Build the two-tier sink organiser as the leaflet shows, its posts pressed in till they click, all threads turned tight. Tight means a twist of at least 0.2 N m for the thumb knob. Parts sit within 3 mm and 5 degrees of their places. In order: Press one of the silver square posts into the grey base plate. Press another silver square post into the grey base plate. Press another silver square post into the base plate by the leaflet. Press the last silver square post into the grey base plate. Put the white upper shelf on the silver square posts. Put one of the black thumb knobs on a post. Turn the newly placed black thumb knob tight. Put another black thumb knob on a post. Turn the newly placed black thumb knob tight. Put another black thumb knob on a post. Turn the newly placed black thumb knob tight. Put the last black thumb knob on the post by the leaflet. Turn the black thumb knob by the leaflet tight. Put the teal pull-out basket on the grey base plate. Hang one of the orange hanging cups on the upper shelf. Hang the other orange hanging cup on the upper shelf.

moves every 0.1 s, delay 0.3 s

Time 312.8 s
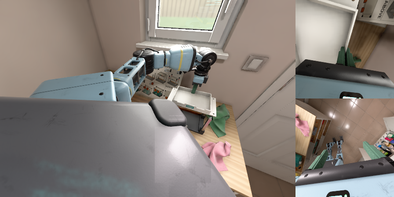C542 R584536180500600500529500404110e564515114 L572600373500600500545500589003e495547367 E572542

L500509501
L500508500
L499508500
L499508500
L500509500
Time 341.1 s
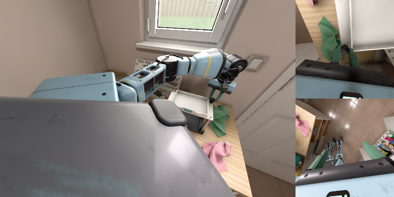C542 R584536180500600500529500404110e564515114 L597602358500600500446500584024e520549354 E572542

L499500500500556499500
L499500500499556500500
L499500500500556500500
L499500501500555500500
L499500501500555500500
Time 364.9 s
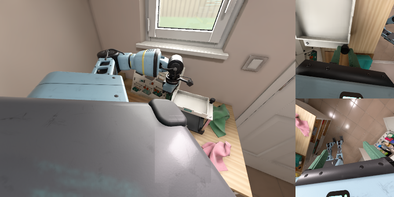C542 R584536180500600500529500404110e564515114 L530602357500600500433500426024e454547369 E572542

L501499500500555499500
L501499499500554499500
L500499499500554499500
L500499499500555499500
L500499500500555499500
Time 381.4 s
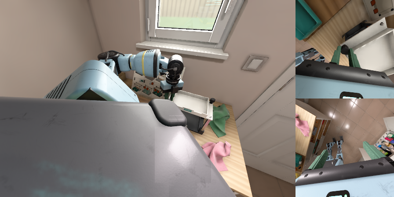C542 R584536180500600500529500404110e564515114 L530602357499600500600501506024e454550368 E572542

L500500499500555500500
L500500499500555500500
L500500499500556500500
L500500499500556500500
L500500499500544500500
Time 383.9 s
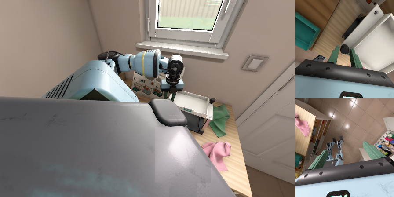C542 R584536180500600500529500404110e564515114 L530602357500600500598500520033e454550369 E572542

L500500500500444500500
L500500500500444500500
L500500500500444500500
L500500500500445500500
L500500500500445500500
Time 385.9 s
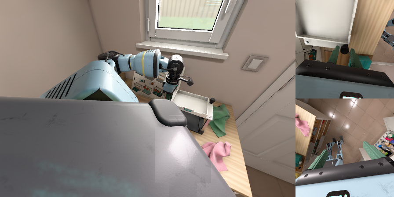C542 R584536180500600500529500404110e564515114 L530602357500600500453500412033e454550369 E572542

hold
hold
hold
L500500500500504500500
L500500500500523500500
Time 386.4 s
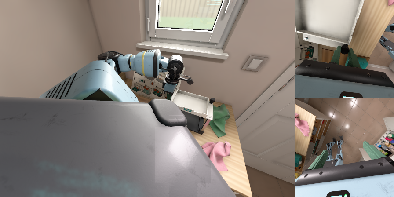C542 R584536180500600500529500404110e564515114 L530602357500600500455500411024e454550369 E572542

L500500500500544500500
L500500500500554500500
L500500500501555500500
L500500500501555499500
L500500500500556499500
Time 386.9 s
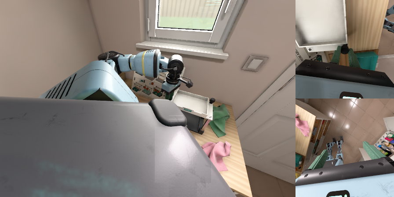C542 R584536180500600500529500404110e564515114 L530602357500600500415499447024e454550369 E572542

L501500500500556500500
L501500500500556500500
L501500500500556499500
L501500500500556499500
L501500500500556499500
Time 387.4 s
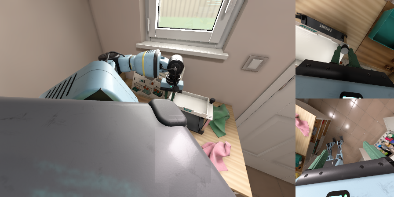C542 R584536180500600500529500404110e564515114 L530602357499600500411499546024e454551369 E572542

L501500500500556499500
L501500500500557499500
L501500500500556500500
L501500500500556500500
L501500500500556500500
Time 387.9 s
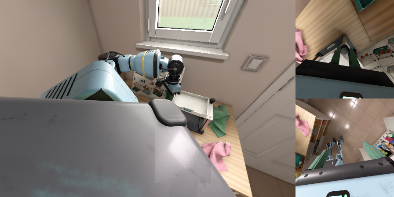C542 R584536180500600500529500404110e564515114 L530602357500600500495500600024e454550368 E572542

L501500499500556499500
L501500499500555499500
L501500499500556500500
L501500499500557500500
L500500499500556500500
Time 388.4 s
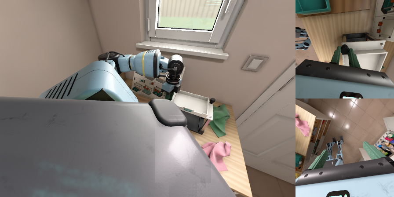C542 R584536180500600500529500404110e564515114 L530602357500600500584500555024e454550368 E572542

L500500499500555500500
L500500499500556500500
L500500499499556500500
L500500499499556500500
L500500499500556500500
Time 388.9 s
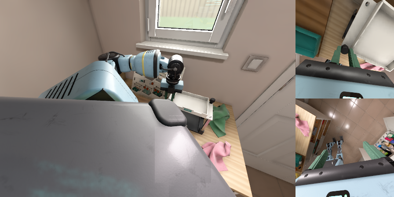C542 R584536180500600500529500404110e564515114 L530602357500600501589501455024e454550368 E572542

L500500499500556500500
L500500500500553500500
L500500500500533500500
L500500500500511500500
hold
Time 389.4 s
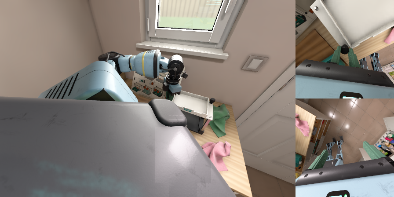C542 R584536180500600500529500404110e564515114 L530602357500600500508500400024e454551368 E572542

hold
L500500500500500500510
L500500500500500500509
hold
hold
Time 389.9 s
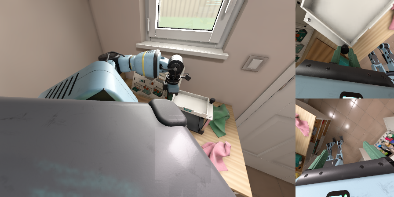C542 R584536180500600500529500404110e564515114 L530602357500600500498500400032e454551369 E572542

L500500500500489500500
L500500500500468500500
L500499500500453500500
L500499500500449500500
L500500500500448500500
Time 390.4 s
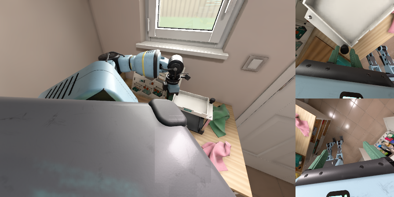C542 R584536180500600500529500404110e564515114 L530602357500600500520500402033e454551369 E572542

L500500500499448500500
L500500500499448500500
L500500500500447500500
L500500500500448500500
L500500500500448500500
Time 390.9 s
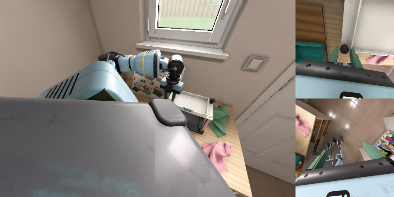C542 R584536180500600500529500404110e564515114 L530602357500600499592500460033e454551369 E572542

L500500500500448500500
L500500500500449500500
L500500500500449500500e500496500
L500500500500448500500
L500499500500459500500
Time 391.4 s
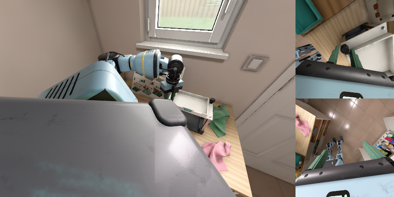C542 R584536180500600500529500404110e564515114 L530602357500600500585500553033e454550368 E572542

L500501500500480500500
hold
L500500500500500500500
L500500500500501500467
hold
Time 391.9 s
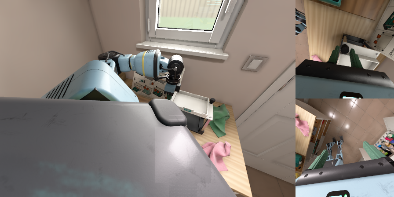C542 R584536180500600500529500404110e564515114 L530602357500600500542500591033e454550369 E572542

L500500500500500500500
hold
L500500500500511500500
L500500500500530500500
L500500500500543500500
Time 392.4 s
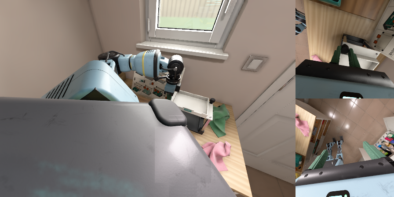C542 R584536180500600500529500404110e564515114 L530602357500600500543500590024e454550369 E572542

L500500500500547500500
L500500500500548500500
L500500500500549500500
L500500500500548500500
L500500500500548500500
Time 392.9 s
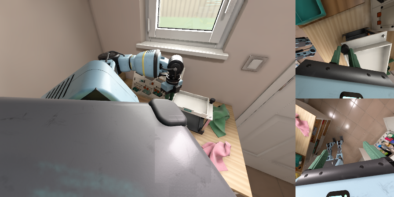C542 R584536180500600500529500404110e564515114 L530602357500600500593500538024e454550369 E572542

L500500500500548500500
L500500500500548499500
L500500500500548499500
L501501500500548500500
L501501500500549500500
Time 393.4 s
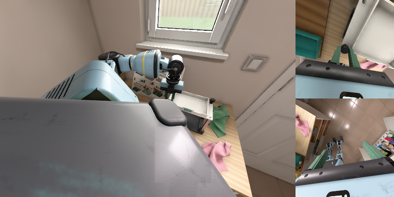C542 R584536180500600500529500404110e564515114 L530602357500600500587500451024e454550369 E572542

L501501500500549499500
L501501500500538499500
L500501499500519500500
hold
hold
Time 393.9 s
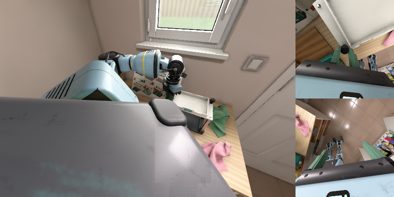C542 R584536180500600500529500404110e564515114 L530602357500600500522500402024e454550369 E572542

L500500499500501500516
hold
hold
hold
L500498501
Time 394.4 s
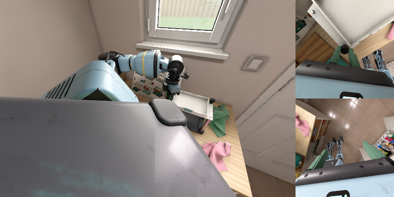C542 R584536180500600500529500404110e564515114 L530602357500600500517500401039e454550369 E572542

L500487501
L500476500
L500482500
L500494500
L500500500
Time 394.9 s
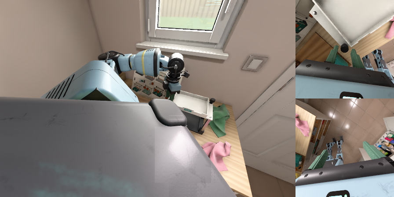C542 R584536180500600500529500404110e564515114 L530597357500600500517500401040e455550369 E572542

hold
hold
B501499507
B502496520
L500500500 B504493535
B506490548
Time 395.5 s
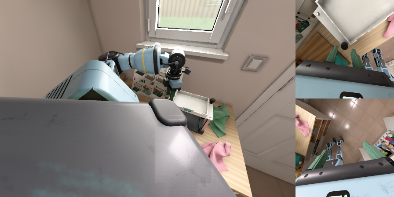C542 R584536180500600500529500404110e565515114 L530595357500600500517500401040e454550368 E572542

B507488559
B508487567
B509487571
B509486573
B508486572
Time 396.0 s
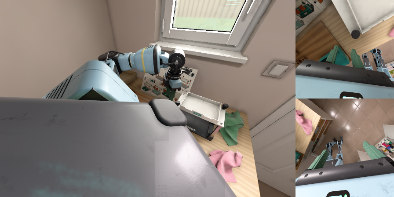C542 R584536180500600500529500404110e568515116 L530595357500600500517500401040e451550367 E572542

B508487569
B508488562
B507490554
B505492541
B503495528
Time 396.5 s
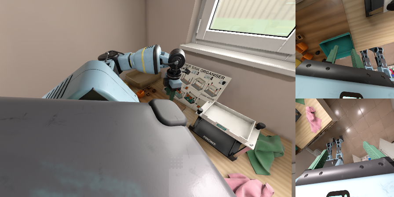C542 R584536180500600500529500404110e568515116 L530595357500600500517500401040e452550368 E572542

B501497514
hold
hold
hold
hold
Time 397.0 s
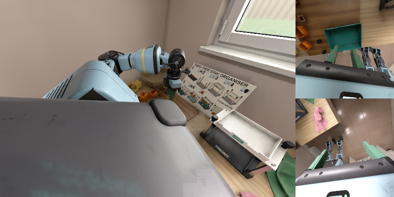C542 R584536180500600500529500404110e564515114 L530595357500600500517500401040e455550369 E572542

hold
E496500
E477501
E446503
E412505
E387506
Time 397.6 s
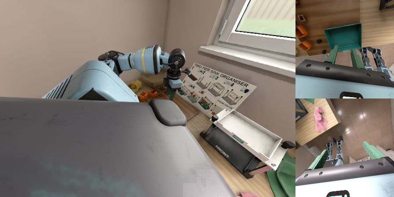C542 R584536181500600500530500405110e566515114 L529595357500600500518500402040e454550368 E571542

E377506
E384506
E408505
E443503
hold
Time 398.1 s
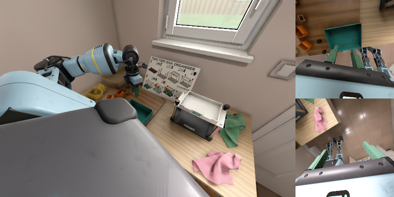C544 R597536229500600500573500431110e613515162 L463595357500600500563500423040e392549330 E542543

hold
hold
hold
hold
hold
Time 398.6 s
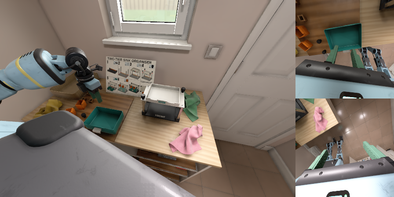C545 R594535255500600500588500452110e626514194 L431594344500600500581500442040e369549299 E527544

L488508502500485500500
L477516505500470500500
L471519506500464500500
L471519506500463500500
L472519506500463499500
L473519506500464499500
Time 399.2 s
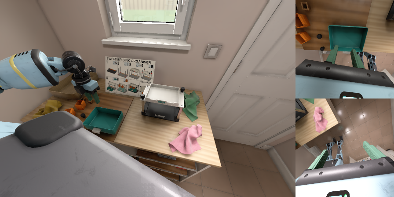C544 R594535255500600500588500452110e626514194 L423600346500600500596500474040e366539294 E527544

L472519506500464500500
L472519506500464500500
L472519506500464500500
L472519505500464500500
L472519505500464500500
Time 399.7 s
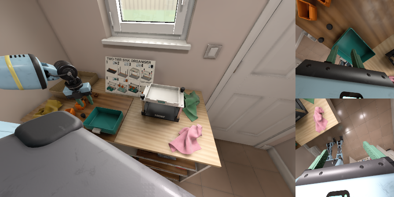C544 R594535255500600500588500452110e626514194 L408611349500600500591500541040e365530290 E527544

L472519506500464500500
L472519506500464500500
L474518505500467500500
L484511503500480501500
L495504501500493501500
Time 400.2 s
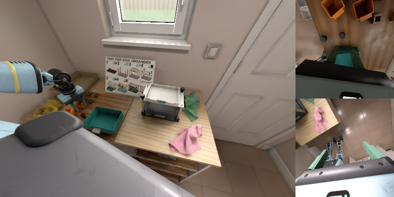C545 R594535255500600500588500452110e626514194 L392621352501600500544500590040e366529290 E527544

hold
hold
L501516497
L501532494
L500536495
